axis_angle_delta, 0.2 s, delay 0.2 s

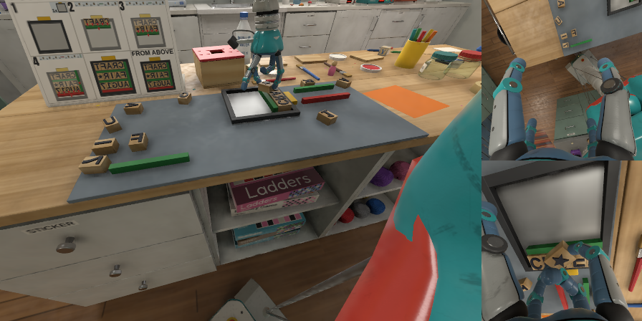R 483 -466 70, -11 0 -99, 11 -99 -1, 68, tips 0 -98 105, 22 0 124, 0 -17 79, -27 0 126. L 488 63 540, -1 0 -100, 0 -100 0, 126, tips 0 73 123, 73 0 123, 0 -73 123, -73 0 123. Base. Head -42 45. Camera 138 -55 275, 53 -47 -71, -67 -74 0

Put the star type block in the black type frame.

right position: 4.2 -0.2 -0.1; rotation: -0.02 0.02 1.00 39.1; gripper: 6.8; thumb: 0.0 0.1 0.0; index: -1.6 0.0 -0.7; middle: 0.0 0.0 0.0; ring: 1.5 0.0 -0.5
left position: 0.0 0.0 0.0
base: 0.0 0.0 0.0
